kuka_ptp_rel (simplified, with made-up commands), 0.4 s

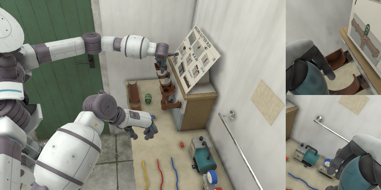R joints 116 100 -79 136 72 -81 56, 469 -464 497, 10 2 -99, 95 -31 9, 24, tips 21 36 153, 34 80 154, 9 80 154. L joints 99 14 -87 54 49 -99 111, 936 133 306, 8 -1 -100, -32 -95 -2, 19, tips 22 -31 153, 23 -86 155, 8 -54 92. Torso joints 538. Base. Camera 239 -914 1161, 35 66 -66, 89 -45 2

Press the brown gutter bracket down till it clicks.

R: PTP_REL {A1 0.10, A2 0.09, A3 0.10, A4 0.08, A5 0.09, A6 -0.06, A7 -0.03}
L: PTP_REL {A1 -1.62, A2 0.09, A3 1.34, A4 1.97, A5 -4.96, A6 7.64, A7 7.56}
L: GRIP(18.6)
